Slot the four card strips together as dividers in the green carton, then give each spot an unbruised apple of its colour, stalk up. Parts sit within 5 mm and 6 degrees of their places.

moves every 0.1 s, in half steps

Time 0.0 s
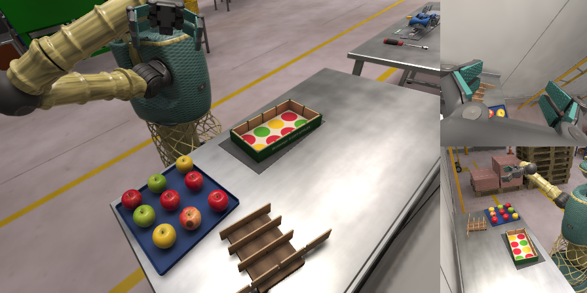C542 R468529366513526404406473480112e354552379

R501500503500500500460
R503504497499498502460
R508510490497492508460
R514524477498486514500
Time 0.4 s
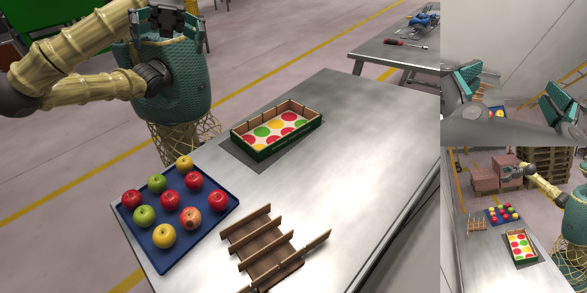C542 R469531364516525405408469476112e353553378

R522536465496480518500
R526544458497476522500
R528548454498474527460
R529552451499474527460
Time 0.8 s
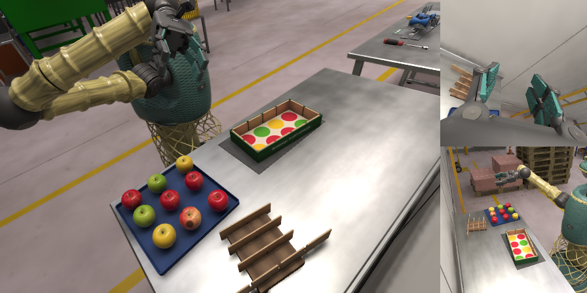C542 R475541354527528408420453462062e349561377

R531552451499472527462
R531554449504472527500
R531556449506474527500
R532558447508474528500
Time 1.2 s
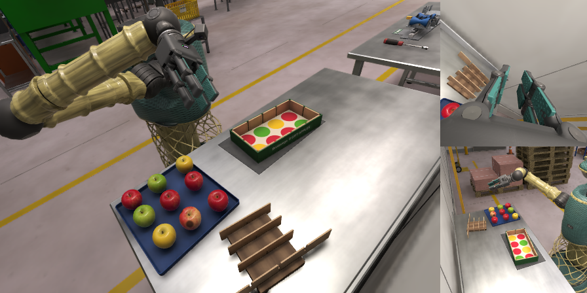C542 R481551344537536414438441448026e347568375

R532556447510474527500
R532556447513474525500
R532560447515474526500
R533560445515474524500
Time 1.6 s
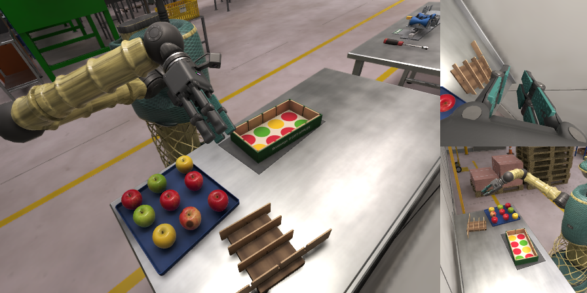C542 R489566331544553428465436432027e348571374

R533558445518474523500
R532558447520474521500
R533558450523474520500
R531558449523476518500
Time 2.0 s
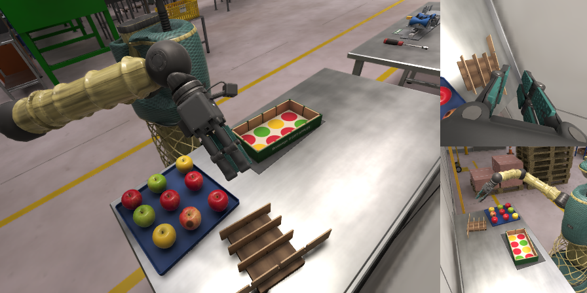C542 R495577320546568444486443419027e353569373

R529558451524476516500e545494485
R528558452525476514500e549496485
R528558454525476513500e551498485
R526558458526476511500
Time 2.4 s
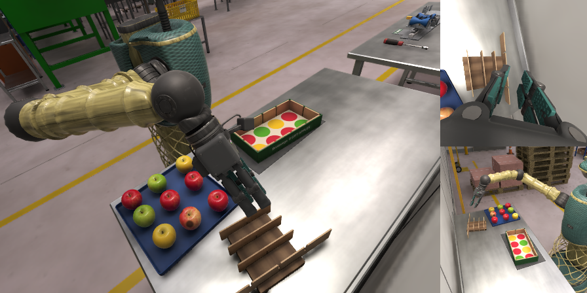C542 R501590309546582467508459409027e364567369

R526558460526476511500
R523558461527476509500
R523558463528474505500
R521558469527474502500
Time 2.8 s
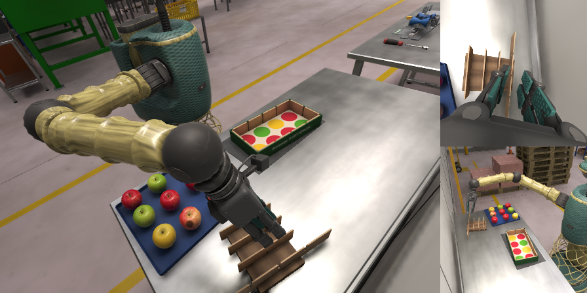C542 R506603301544589494528480406026e379569366

R518560472527476502500
R516560476525478502500
R513560481521480501500
R508552488515488501500
